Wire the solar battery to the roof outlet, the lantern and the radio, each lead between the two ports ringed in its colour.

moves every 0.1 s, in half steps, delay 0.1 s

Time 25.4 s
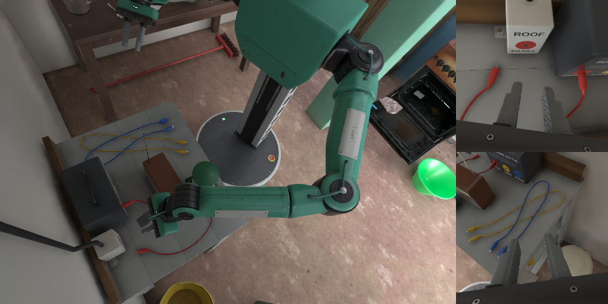C562 R452665412481571432404500526030e460686520 L476710283443581487469494595025e599650296

L543514448486516527500
L523518460489514523500
L499524471492512520500
L485524483495508512500
L481522494498502505500
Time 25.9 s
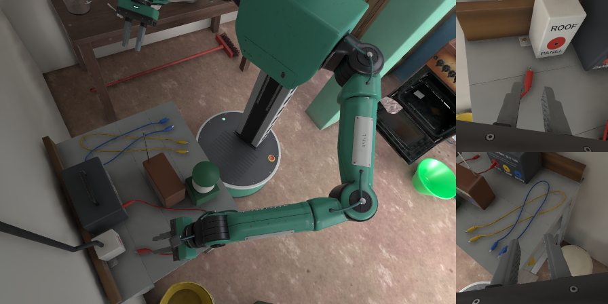C562 R453665412481571432404500526030e460686520 L484715270425565488484500599025e614659295

L488510499
hold
L503498501
hold
hold
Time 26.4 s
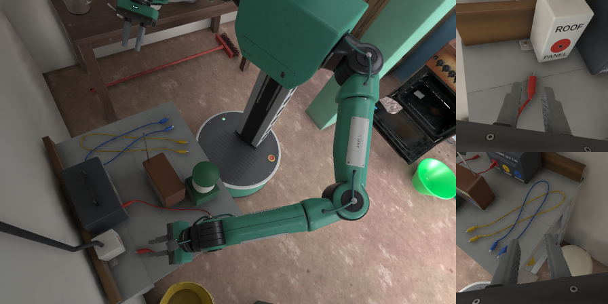C562 R453665412481571432404500526030e460686520 L481719268423563489485500599025e611661296

hold
L492512502
L481528503
L472536502
L470534499
